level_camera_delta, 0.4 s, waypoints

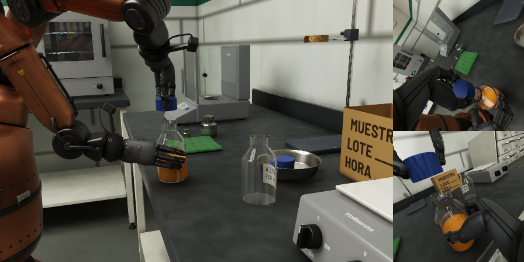R -70 240 784, 62 35 70, 74 0 -67, 63, tips 12 3 105, 18 78 105, 3 79 105, -11 77 102. L -69 119 790, 0 100 1, -8 1 -100, 38, tips 13 -13 104, 18 -63 105, 4 -64 105, -11 -57 102. Camera 310, -1 24 97, 100 3 0

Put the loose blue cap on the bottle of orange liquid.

R499506500500500500485t504543490i499476499m500488499r501493500 L500500500500500500485t502470492i499517496m500511497r500502500
